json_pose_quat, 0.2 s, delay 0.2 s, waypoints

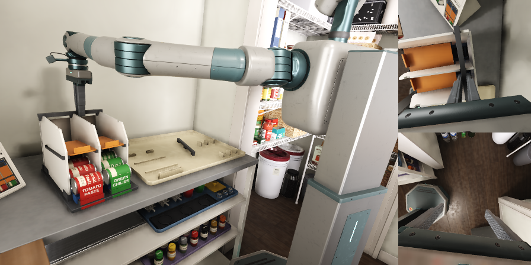R 278 -497 143, 0 0 -100, 0 -100 0, 128. L 449 824 241, 0 0 -100, 92 40 0, 13. Base. Camera -527 752 467, 87 -40 -29, -39 -92 10
{"right": {"position": [0.278, -0.497, 0.143], "rotation": [0.000, -1.000, 0.000, 0.001], "gripper": 0.128}, "left": {"position": [0.449, 0.824, 0.241], "rotation": [0.000, 0.548, 0.836, 0.000], "gripper": 0.013}, "base": [0.000, 0.000, 0.000]}

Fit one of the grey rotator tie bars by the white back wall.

{"right": {"rotation": [0.001, -1.000, 0.000, 0.001]}, "left": {"position": [0.450, 0.824, 0.240], "rotation": [0.001, 0.549, 0.836, 0.003], "gripper": 0.028}}
